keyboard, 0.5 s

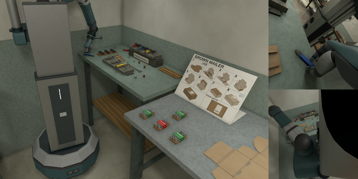R -391 671 1781, -12 99 1, -31 -3 -95, 10, tips 14 26 123, 17 58 125, 7 44 64. Base. Camera 1536, 2 50 87, 100 -4 0

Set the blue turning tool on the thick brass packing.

> r1 x10 thumb 2 13 0 index 0 -7 1 middle 0 0 11
